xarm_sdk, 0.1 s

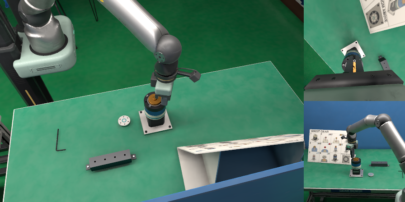R 443 -463 154, 0 0 -100, -42 -91 0, 7. Camera 291 -962 827, 13 60 -79, 97 -23 -2
arm.set_servo_cartesian([442.7, -462.8, 154.2, -179.8, 0.1, -24.8])
arm.set_gripper_position(54)

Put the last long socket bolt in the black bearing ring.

arm.set_servo_cartesian([442.7, -462.8, 148.2, -179.8, 0.1, -24.8])
arm.set_gripper_position(0)
